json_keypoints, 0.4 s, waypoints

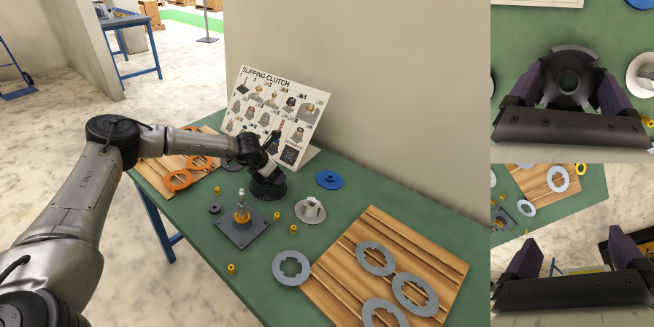R 534 1 436, 0 0 -100, 0 -100 0, 94. L 580 534 68, 56 6 -83, 10 -99 0, 81. Base. Camera 204 72 618, 39 65 -65, 86 -52 0
{"right": {"points": [533.8, 0.9, 556.5, 533.8, 57.9, 436.5, 533.8, -56.1, 436.5]}, "left": {"points": [513.3, 527.2, 167.7, 585.6, 483.8, 68.4, 575.0, 584.6, 68.4]}, "base": [0.0, 0.0, 0.000]}

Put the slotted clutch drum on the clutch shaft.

{"right": {"points": [533.8, 1.0, 556.5, 533.8, 58.0, 436.5, 533.7, -56.0, 436.5]}, "left": {"points": [511.2, 526.3, 218.9, 584.2, 476.8, 119.6, 572.2, 589.9, 119.5]}, "base": [0.0, -0.2, 0.000]}
